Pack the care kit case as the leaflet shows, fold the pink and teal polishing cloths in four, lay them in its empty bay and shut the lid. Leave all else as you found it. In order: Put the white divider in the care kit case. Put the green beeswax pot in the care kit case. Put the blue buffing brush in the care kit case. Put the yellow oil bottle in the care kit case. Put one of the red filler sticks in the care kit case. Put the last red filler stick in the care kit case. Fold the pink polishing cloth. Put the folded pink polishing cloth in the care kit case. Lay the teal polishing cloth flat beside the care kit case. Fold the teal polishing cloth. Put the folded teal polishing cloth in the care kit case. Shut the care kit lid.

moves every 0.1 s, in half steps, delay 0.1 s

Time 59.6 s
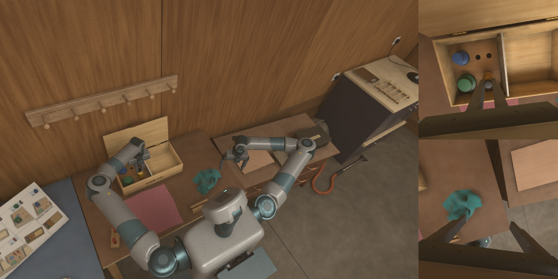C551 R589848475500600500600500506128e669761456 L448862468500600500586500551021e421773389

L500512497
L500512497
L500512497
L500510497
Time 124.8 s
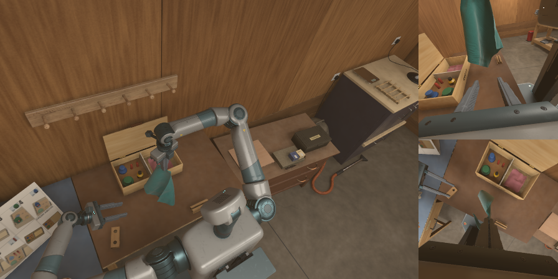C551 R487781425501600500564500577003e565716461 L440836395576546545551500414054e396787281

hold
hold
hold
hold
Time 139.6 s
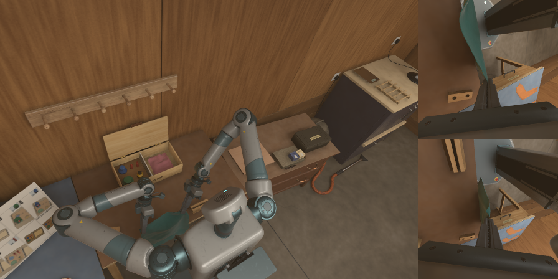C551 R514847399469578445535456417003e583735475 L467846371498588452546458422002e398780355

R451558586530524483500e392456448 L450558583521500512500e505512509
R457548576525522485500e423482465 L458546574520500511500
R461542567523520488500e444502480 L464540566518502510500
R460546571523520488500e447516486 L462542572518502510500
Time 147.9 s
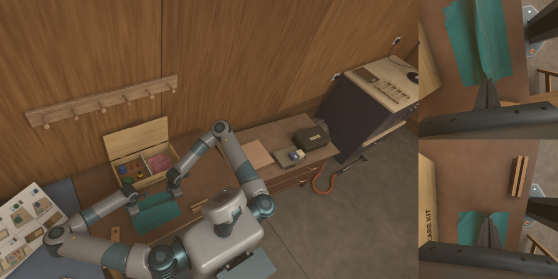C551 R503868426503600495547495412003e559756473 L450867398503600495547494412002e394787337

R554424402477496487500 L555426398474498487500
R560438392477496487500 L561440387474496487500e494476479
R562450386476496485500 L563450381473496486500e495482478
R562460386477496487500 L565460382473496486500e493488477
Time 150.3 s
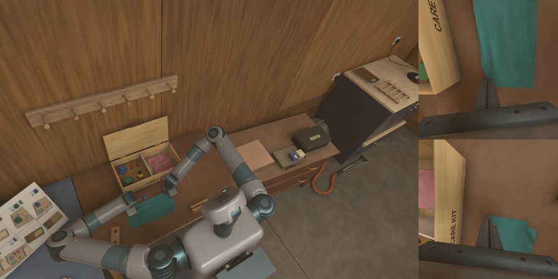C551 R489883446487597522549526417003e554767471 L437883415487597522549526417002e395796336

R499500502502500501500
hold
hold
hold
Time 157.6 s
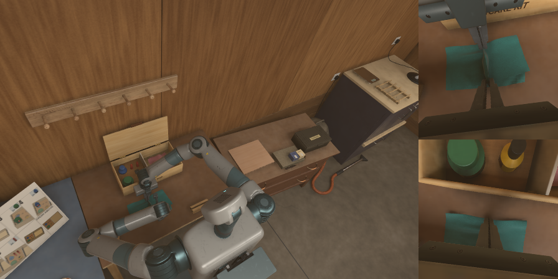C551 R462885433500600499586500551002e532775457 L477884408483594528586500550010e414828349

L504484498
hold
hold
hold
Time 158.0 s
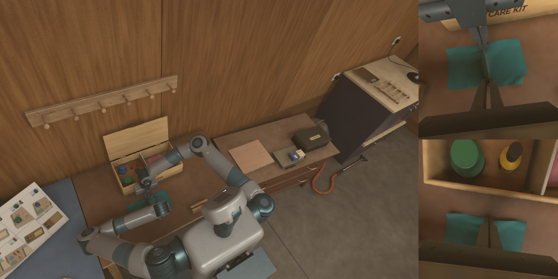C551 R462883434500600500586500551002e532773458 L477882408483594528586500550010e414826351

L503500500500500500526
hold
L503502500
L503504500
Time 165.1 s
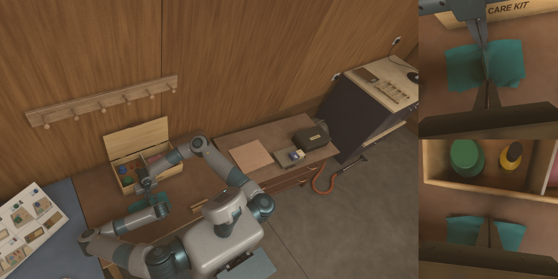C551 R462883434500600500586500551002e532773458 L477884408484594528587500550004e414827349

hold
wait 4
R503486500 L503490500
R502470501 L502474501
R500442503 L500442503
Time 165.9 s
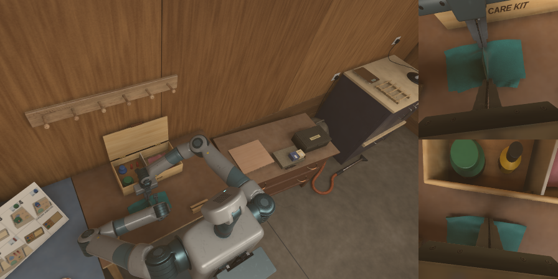C551 R462883434500600500586500551002e532773458 L477884408484594529587500550004e414827349

R500418503e508444506 L499412504e487454538
R502396504 L499388504e478414559
R502386504 L499378507e468372574
R499386504 L498378506e465342575
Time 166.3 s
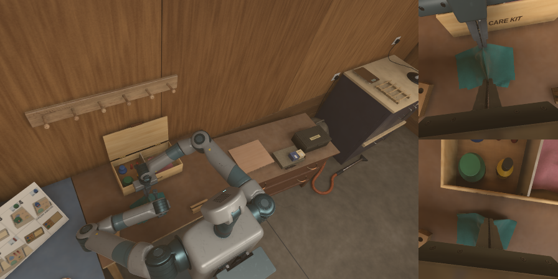C551 R462870434500600500586500550002e534764459 L476872409484594529587499550004e412821355

R499396504500500500500 L498388506497498500500e470334566
R500418503 L500410503e482372545
R502442501 L502436501e488416524
R503468500 L503464500e492464506
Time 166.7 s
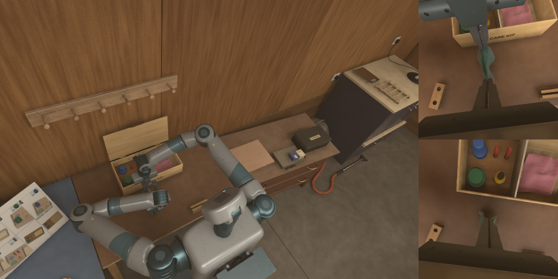C551 R461853435500600500586500551002e536752459 L476853410483594528586500551004e407795366

hold
hold
hold
R503498500
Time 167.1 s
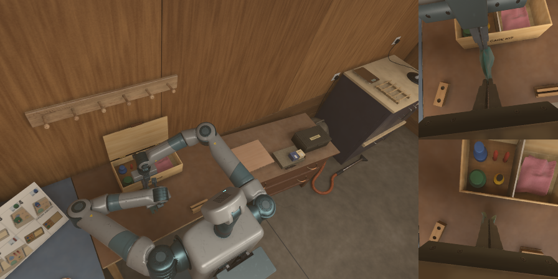C551 R461849435500600500586500551002e537750459 L476848410484595528586500551004e407790367

hold
hold
hold
hold
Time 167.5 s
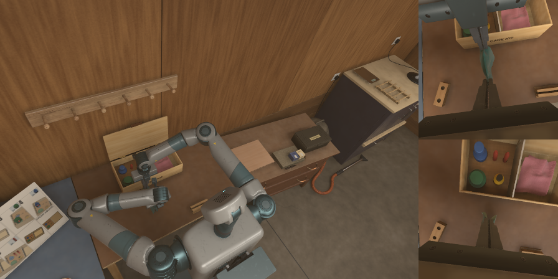C551 R461849435500600500586500551002e537750459 L476848410484595528586500551004e407790368

hold
hold
hold
hold
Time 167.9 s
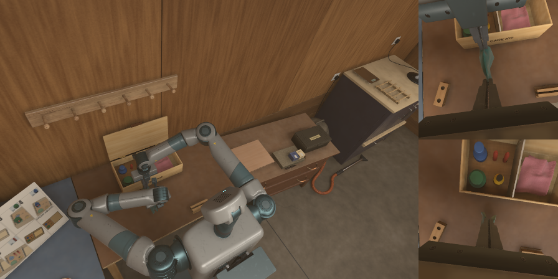C551 R461849435500600500586500551002e537750459 L476848410484595528586500551004e407790368

hold
hold
hold
hold
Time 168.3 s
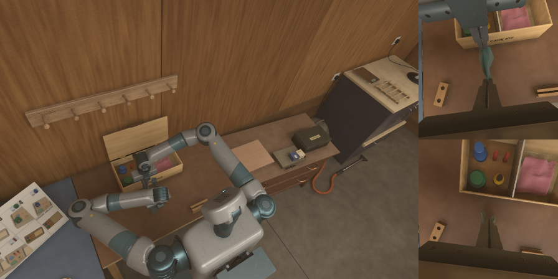C551 R461849435500600500586500551002e537750459 L476848410484595528586500551004e407790368

hold
hold
hold
hold
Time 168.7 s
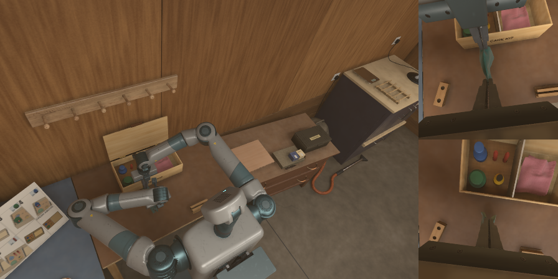C551 R461849435500600500586500551002e537750459 L476848410484595528586500551004e407790368

hold
R505488507502500501500 L505488507502500501500e498482506
R506474515503500503500 L506476515503500503500e505466517
R510446532506500505500 L511452534506500505500e505436532
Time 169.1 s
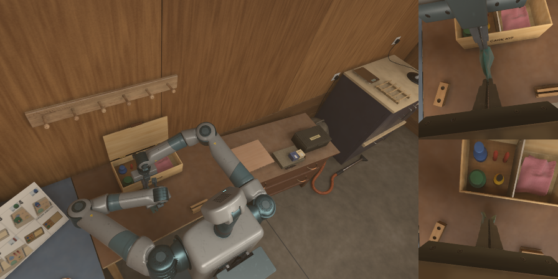C551 R461849435500600500586500551002e537750459 L476848411484595528586500551004e407790368

R515424548511500506500 L515430551509500505500e517426542
R516406569512500507500 L516414575512500507500e524418550
R515400587512500507500 L512410593514500509500e525400549
R504416609511500506500 L503426611512500507500e527412540
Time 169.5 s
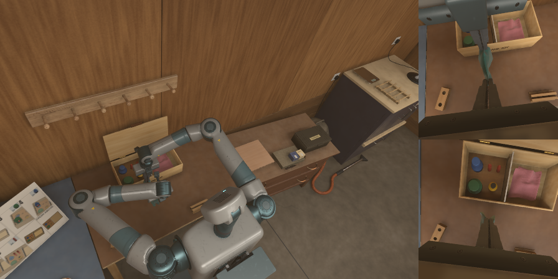C551 R463838443497600505586500551002e543742461 L477838418481593532586500551004e409778375

R494442624509500505500e521486509 L491448625511500506500e523440532
R483470635e508520512 L481474634e522478523
R476490640506500502500 L473492638e521498525
R472498642 L470498638e526502529
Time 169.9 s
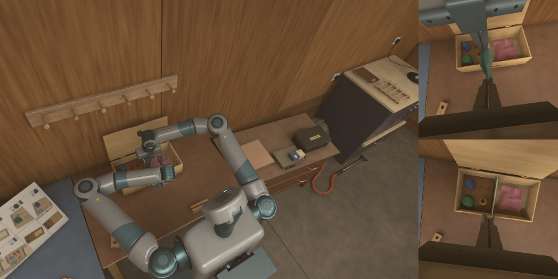C551 R462826463494599510586500551002e548738463 L477828439477590537586501551004e414766382

R473504641 L471504637504500501500e529516534
R473508635 L474508633e534528538
R473520625 L474520623
R479552589500500500500 L476550589500502500500
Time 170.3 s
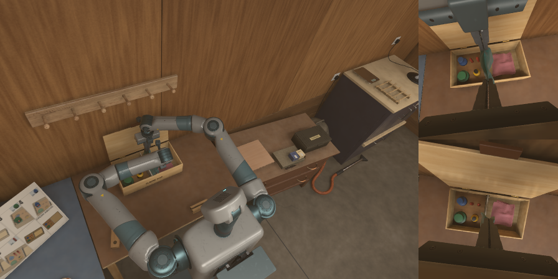C551 R457826487494599510586500551002e544746463 L471828463477590538586500551004e419767387

R481578552498500499500 L480576553498502499500
R482590516497500497500 L480590518497502497500
R483588496 L483588496497500497500
R492576491497500497500 L492574494495500496500
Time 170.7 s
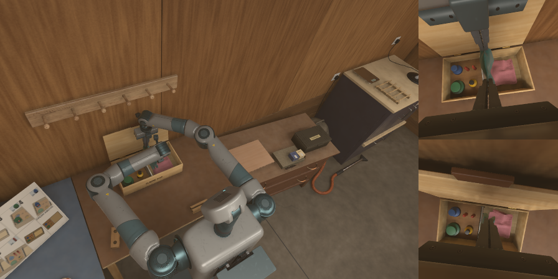C551 R453838500494599508586500551002e535760459 L468839475478590537586500551004e422775390

R508562499497500497500 L509558502494500498500
R530546514495502496500 L531542515494500498500e531526525
R548532526494500498500 L548530526494500498500e545512539
R560528531494500498500 L557526531494500498500e553516543
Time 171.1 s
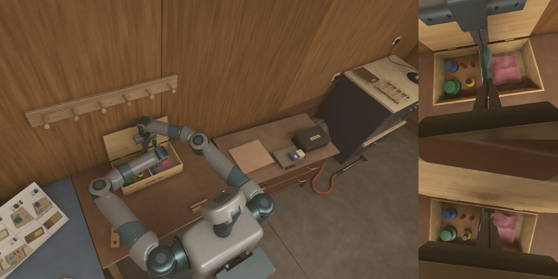C551 R453850500496600507586500551002e531769457 L467850475480592534586500551004e424782391

R563530531494500498500 L560528534495500496500e556520543
R560540528 L557538531497500497500e555530537
R555548527497500497500 L553546530497500497500e556532535
R551556526497500497500 L548554526e556536533
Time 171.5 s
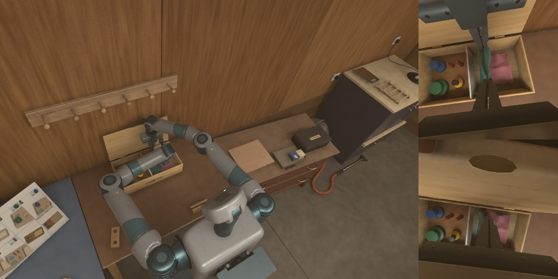C551 R463855506498600503586500550002e537772461 L477856481482593531586500551004e432785398

R549560525 L548558526498500499500e557536531
R549560525498500499500 L548558526498500499500
R549560525498500499500 L548558526
R549558525 L547556525498500499500
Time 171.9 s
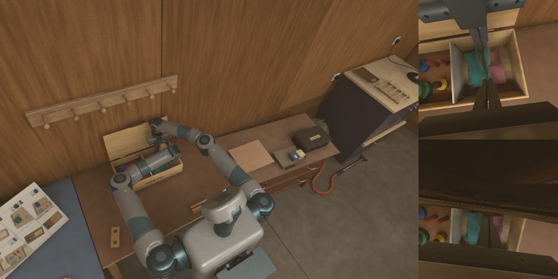C551 R471866511499600501586500551002e541778464 L485866486482594529586500551004e442790403

R548554521498500499500 L545550524
R542540518 L538540520
R534528515 L530526514
R522512508 L519514508
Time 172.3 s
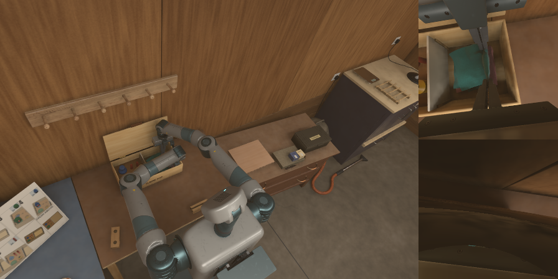C551 R479876515500600500586500551002e545784465 L493875491483595528586501551004e451796407

hold
hold
hold
hold
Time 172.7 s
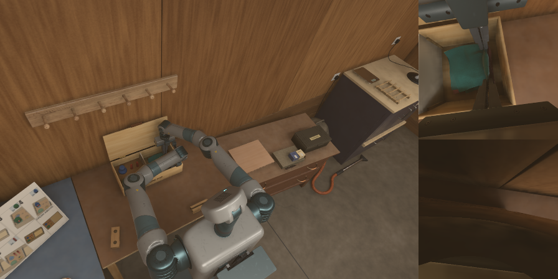C551 R481877517500600500586500551002e546785466 L495877492483594528586500551004e454798408

hold
R501496493 L498498496
R502496491
R502496491
hold
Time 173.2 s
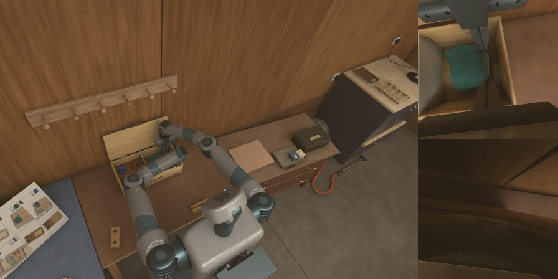C551 R481877517500600500586500551002e546785466 L495877492483594528586500551004e454798408

hold
hold
R501496496500500500524 L500496497500500500522
R503496497 L501496498
R510492500 L509490502
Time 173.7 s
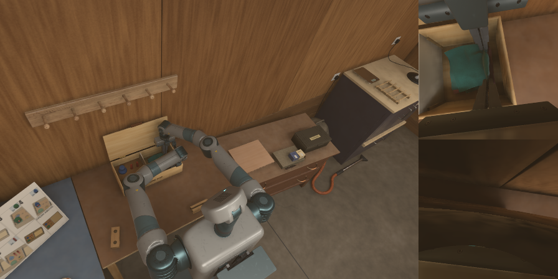C551 R481877516500600500586500551002e547785466 L495877492483594528586500551012e454798408

R519482505 L519480505
R519452505 L521450499
R514422501 L518420491e494458508
R504398495500502500500 L509396479498500499500e479438506
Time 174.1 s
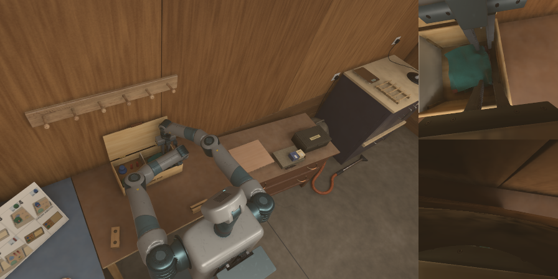C551 R483875518500600500586500551026e549783468 L497874493483594528586500551026e455796409

R498388490502506501500 L498392465
R487384481506522508500 L469410436494500495500
R476382473513542516500e546400519 L435436406488500493500
R466384462518562522500e551396516 L407460383484500492500
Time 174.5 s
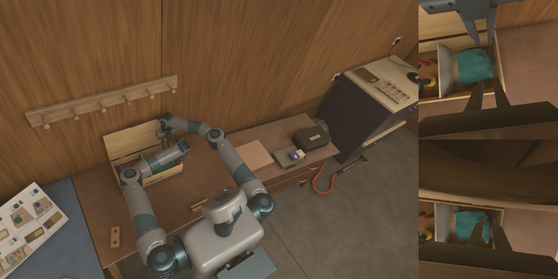C551 R483857517498600502588501547026e555770472 L497857488484595527586500551026e449786408

R459388456523574526500e539398506 L394474370482500490500
R454394455520580529500e522406495 L390480366482500490500
R449394456518582532500 L388482365482500490500
R440392459511582534500 L388482365482500490500
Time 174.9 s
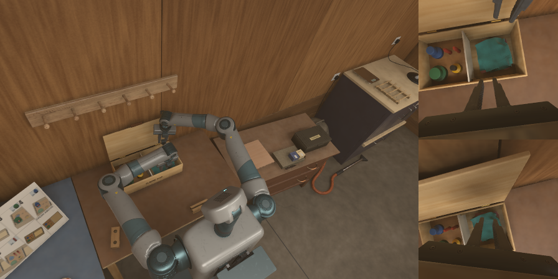C551 R476838511488598517599511510026e563751474 L481852467489598519586500551026e428783395

R432392460507582536500 L389484363482500490500e397492383
R425392465504582537500 L389484363480500489500e407486380
R420394468502582538500 L391482365480500489500
R412400491501578540500 L390482366480500489500
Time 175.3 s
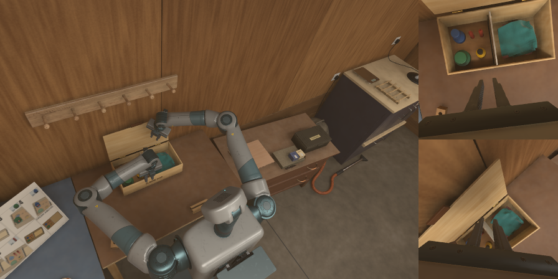C551 R465820505480593531588531465026e560737469 L462849445495599509586500550026e410782375

R406414514501572540500 L393482369482500490500
R408438544501558534500 L401484378484500492500
R416462558503542528500 L415486395485498493500
R439480556502526520500 L438490421487498494500
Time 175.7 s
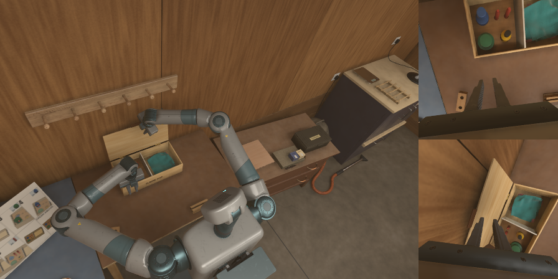C551 R449805506476588541557547433026e549732461 L444846423500600500586500550026e397780352

R462490544503516513500 L460492447
R484494526502508507500 L481494472
hold
L501496496
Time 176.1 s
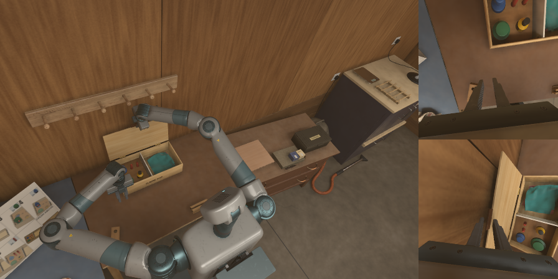C551 R440803514474585545543552426026e539738457 L434845412503600494586500551026e393779341

L503498497
hold
hold
hold
hold
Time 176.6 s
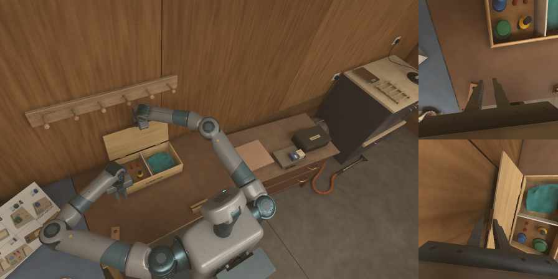C551 R439803514473585546543553427026e539738457 L434844411503600494586500551026e393779340

R504498501 L504498501
hold
R504498501 L504498501
hold
hold
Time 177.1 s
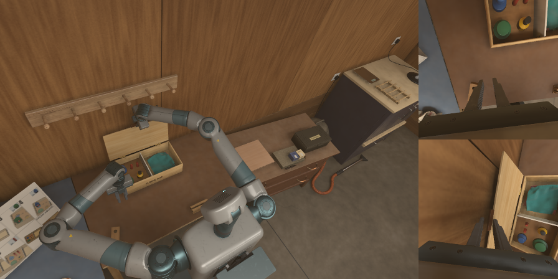C551 R440803514473585546543553427026e539738457 L434845412503600494586500551026e393779340

L511498509500500500474e505496517
L522500523e509496533
L541502548
L558506571502500501500
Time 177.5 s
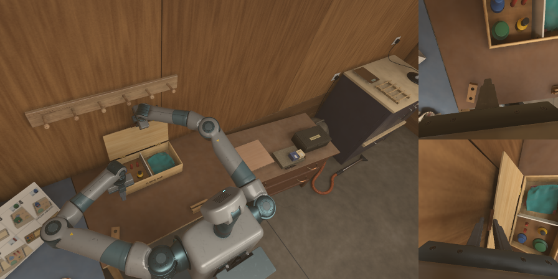C551 R440803514473585546543553427026e539738457 L436845414503600494586500551000e394778342

L575510595503500503500
L588512608
L594512615504500501500
L596510620504500501500e576508629
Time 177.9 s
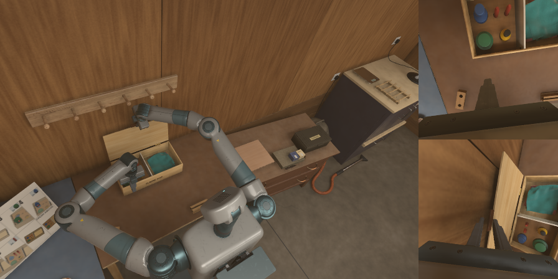C551 R440803515473585546543553427026e539738457 L449847430503600495586501551000e400780359

L596510620506500502500
L596510620
L596512620506502502500
L596512620506500502500
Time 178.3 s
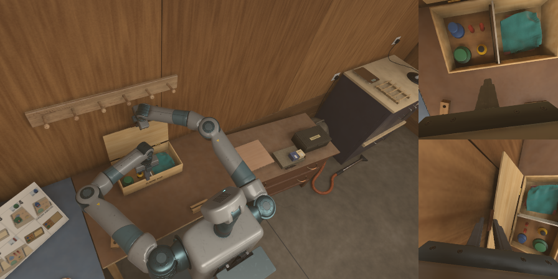C551 R440803514473585546543553427026e539738457 L465849451502600496586500551000e414781380

L596512620506500502500
L593516614506500502500e616504595
L575536595
L553558569
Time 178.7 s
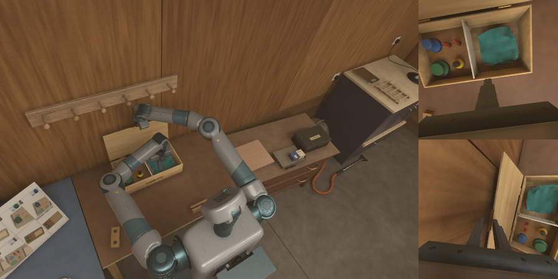C551 R440803515473585546543553427026e539738457 L481852471501600498586500551000e432783398

L528576541
L510584519
L501586506
L500584500
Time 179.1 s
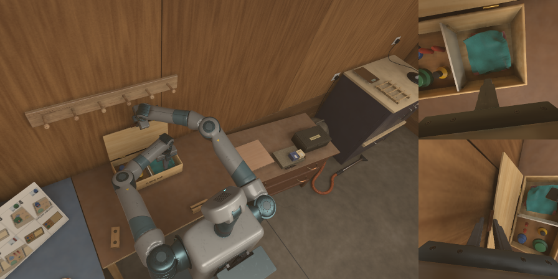C551 R440803515473585546543553427026e539738457 L486865478500600499586500551000e444788405

L501574498
L503564497
L501550498e514522501
L500540497e513516503
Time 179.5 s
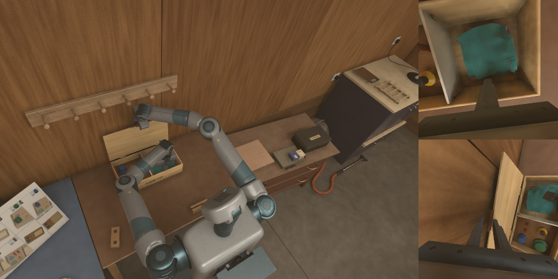C551 R440803515473585546543553427026e539738457 L486877478501600499586500551000e446796404

L498528499e512514502
L500522497
L501514498
hold
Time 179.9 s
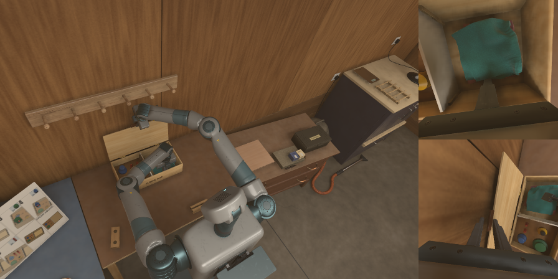C551 R440803515473585546543553427026e539738457 L486883478500600499586500551000e447799404

hold
hold
L497504495
L492504491
L486504489
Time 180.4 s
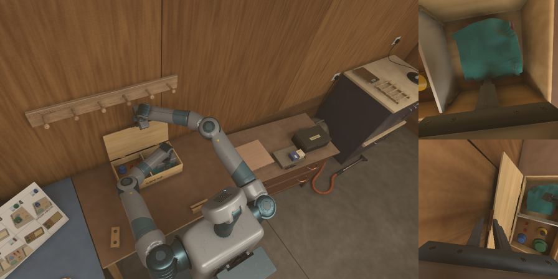C551 R440803515473585546543553427026e539738457 L486883479500600500586500551000e448799404

L481504485
L478504482
L478504482
L481494485
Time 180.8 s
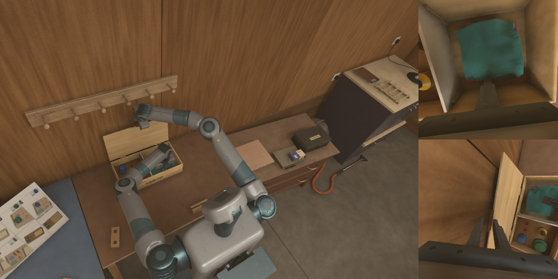C551 R440803515473585546543553427026e539738457 L483883477500600500586500551000e445799402

L484482487499500502500
L489464491
L495446496
L500424497
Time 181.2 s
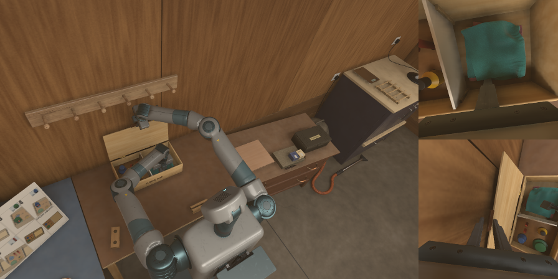C551 R440803515473585546543553427026e539738457 L480881475500600500586500551000e441798401

L500406497e488446508
L501392498
L498388493
L483396470498500499500
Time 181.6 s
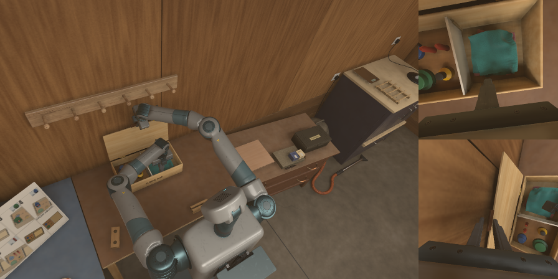C551 R440803515473585546543553427026e539738457 L480866475500600500586500551000e438790401

L461412443
L435440409497500497500
L419462385e397486411
L410478370494500498500e393490394
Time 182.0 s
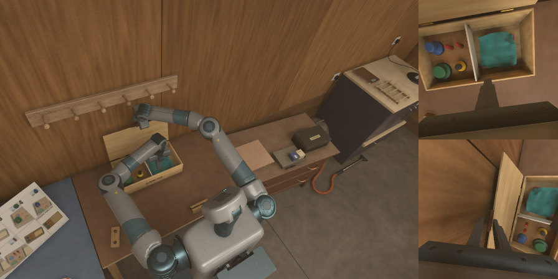C551 R440803515473585546543553427026e539738457 L474851468500600500586500551000e429782395

L407484365e399490389
L408488363494500498500e407496383
L407488365494500498500e413494375
L408488363494500498500
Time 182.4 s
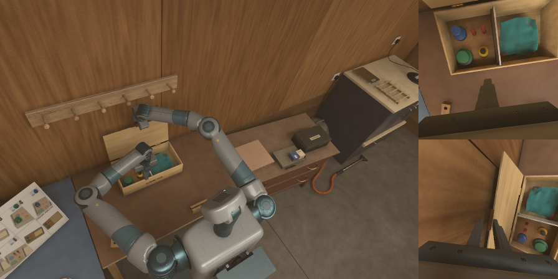C551 R440803514473585546543553427026e539738457 L459848446501600498586500551000e411780376

L408488366494500498500
L416488375494500498500
L426488391
L445490419496498499500
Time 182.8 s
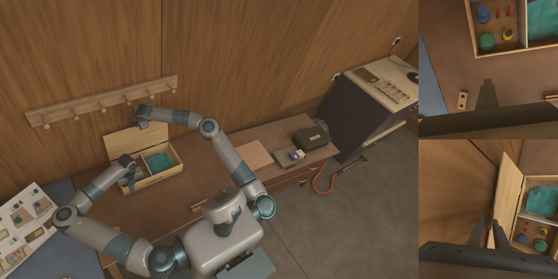C551 R440803514473585546543553427026e539738457 L443846423503600496586500551000e398779353

L465494445
L483496470
hold
hold
